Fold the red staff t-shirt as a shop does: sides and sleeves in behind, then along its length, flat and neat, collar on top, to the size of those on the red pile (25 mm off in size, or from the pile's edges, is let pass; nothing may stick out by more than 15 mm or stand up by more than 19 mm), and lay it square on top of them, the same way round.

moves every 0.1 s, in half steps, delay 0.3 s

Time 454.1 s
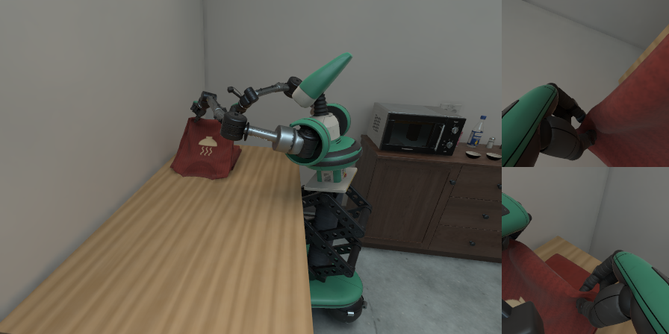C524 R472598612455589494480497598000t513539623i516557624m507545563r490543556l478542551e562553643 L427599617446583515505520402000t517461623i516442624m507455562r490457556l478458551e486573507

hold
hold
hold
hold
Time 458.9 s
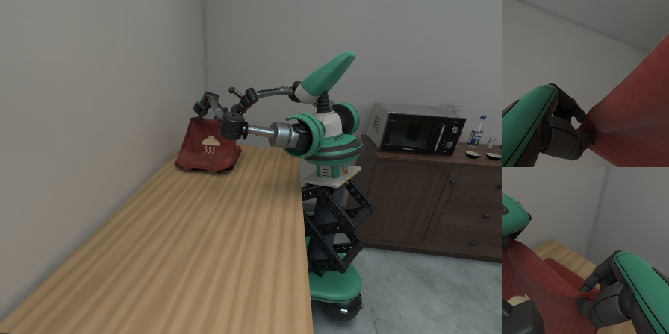C524 R473601620455589494481497598000t513539623i516557624m507545563r490543556l478542551e570559646 L427601625446583514505519402000t517461623i516442624m507455562r490457556l478458551e484576517

R506522527 L506524527
R503522527497502500500 L503522527499500502500
R503522530 L503522527497500500500
R505524528 L505524528496502502500
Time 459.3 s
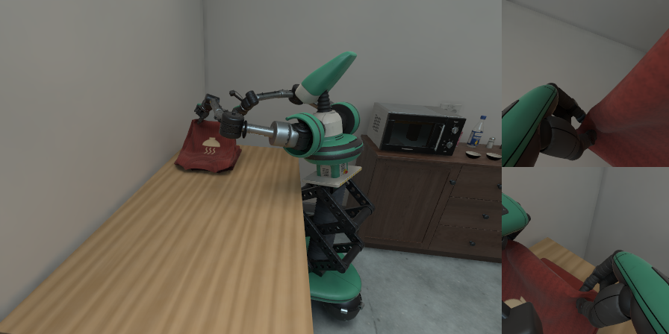C524 R474606626455589494482497598000t513539623i516557624m507545563r490543556l478542551e571563651 L428606631445583513504518402000t517461623i516442624m507455562r490457556l478458551e483576522

R505524528497502500500 L506526527496502502500
R505528525496502499500 L505526525494502500500
R503528527496502499500 L502526525494500500500
R503528527493502499500 L503528527493502499500
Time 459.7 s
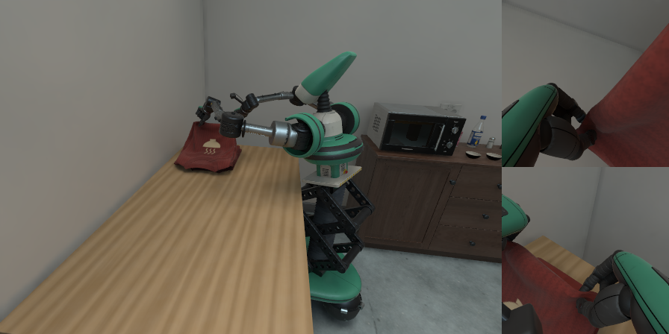C524 R474610632455589494482498598000t513539623i516557624m507545563r490543556l478542551e573566655 L429611636445583511503516401000t517461623i516442624m507455562r490457556l478458551e483577527

R503530527493502499500 L503530527493502499500
R503530527491502498500 L503528524493502499500
R503530524490502499500e510514516 L503530524490502499500
R503530524490502499500e508514515 L503530521490502499500
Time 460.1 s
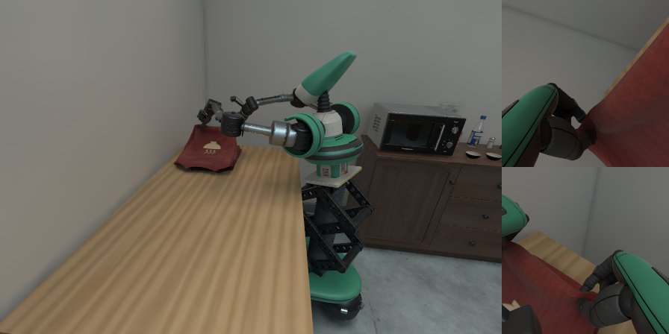C524 R475617637455589490484503599000t513539623i516557624m507545563r490543556l478542551e575569658 L429617642446584508502511401000t517461623i516442624m507455562r490457556l478458551e483579534

R502532523490500499500e510518516 L502532523490502499500
R502530523489500498500e511516515 L501528520490502499500
R503530521489502498500 L503528518490502499500
R503528518489502498500 L504526517490500499500
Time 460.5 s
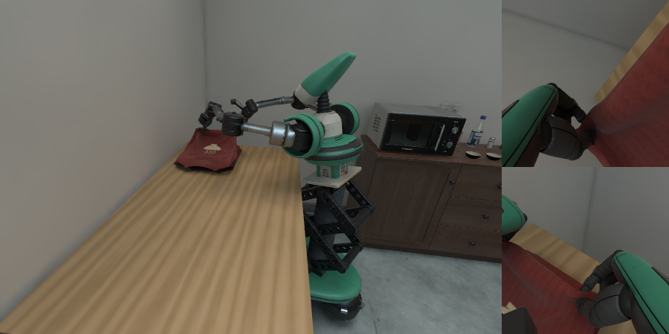C524 R475623642456589485485509598000t513539623i516557624m507545563r490543556l478542551e577573662 L429623646446584503501504400000t517461623i516442624m507455562r490457556l478458551e483581541

R502528515490500499500 L502528515489500501500
R501526514490500499500 L502526515489500501500
R501524514490502499500 L502524513492502501500
R502524513490502499500 L501524511492502501500
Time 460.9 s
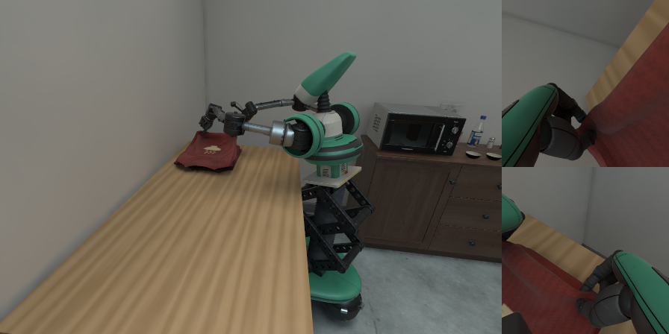C524 R476630645457588478486517597000t513539623i516557624m507545563r490543556l478542551e578577665 L430630650447585497501497400000t517461623i516442624m507455562r490457556l478458551e485582549

R502522513493500499500 L502522510492500501500
R502520510493500499500 L502518510492500501500
R502516507493500499500 L502516507494500500500
R502510504 L502510504
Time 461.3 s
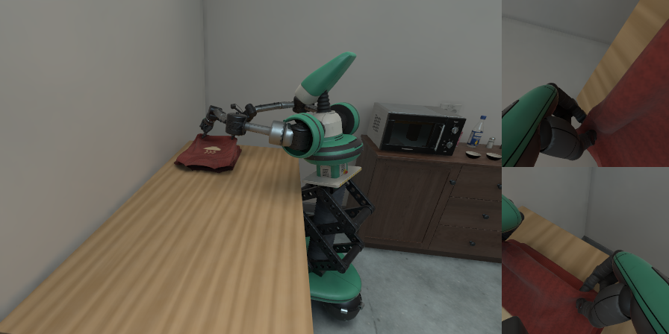C524 R476635648458586473487524596000t513539623i516557624m507545563r490543556l478542551e580580667 L430635652447584491500490401000t517461623i516442624m507455562r490457556l478458551e486584555

hold
hold
hold
R500498503 L500500503497500500500
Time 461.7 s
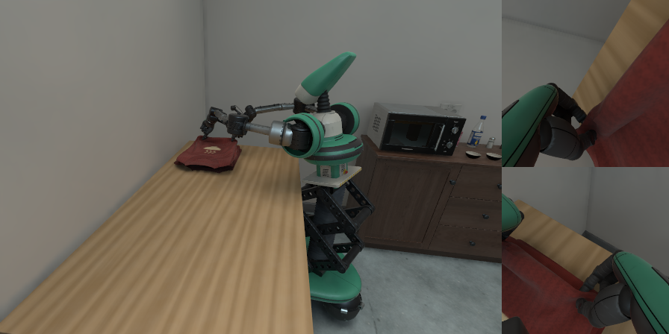C524 R476638649458586469487528595000t513539623i516557624m507545563r490543556l478542551e580583668 L430638653447584488500486401000t517461623i516442624m507455562r490457556l478458551e488586559

R500500506497502500500 L500500506
R501502508496502499500 L502502510496502499500
R499502510496502499500 L501502508494502500500t500487495
R499502510494502500500 L501502511494500500500
R501504508494502500500 L502504510494500500500
